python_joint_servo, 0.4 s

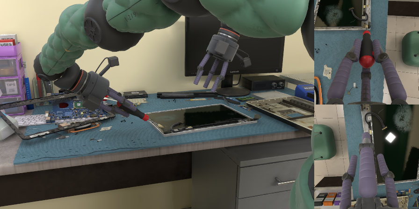R joints -11 63 10 47 6 59 -113, 702 51 150, 1 42 -91, 86 47 23, 51. L joints 28 63 24 19 34 86 87, 682 294 102, 13 -81 -57, -87 -37 33, 25. Torso joints 204. Camera -185 429 364, 93 -24 -28, -25 -97 -2
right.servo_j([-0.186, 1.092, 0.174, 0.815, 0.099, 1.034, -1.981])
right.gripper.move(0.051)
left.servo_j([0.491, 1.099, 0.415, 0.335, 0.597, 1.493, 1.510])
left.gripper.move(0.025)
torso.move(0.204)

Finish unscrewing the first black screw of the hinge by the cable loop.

left.servo_j([0.396, 0.812, 0.674, 0.389, 0.430, 1.326, 0.850])
left.gripper.move(0.000)
